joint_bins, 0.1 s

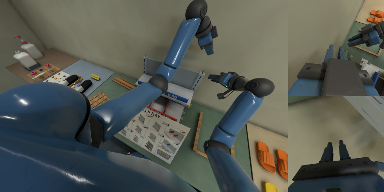R joints 2 38 108 34 -94 13, 688 -117 354, 67 53 -52, -29 83 48, 23. L joints -13 70 78 28 -109 -46, 713 -31 493, 42 -55 -72, -90 -30 -30, 20. Torso joints 627. Base. Camera 97 36 746, 54 29 -79, 48 -88 0

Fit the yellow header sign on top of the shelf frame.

127 129 124 125 123 140 62 128 128 128 128 128 128 54 128 128 128 128
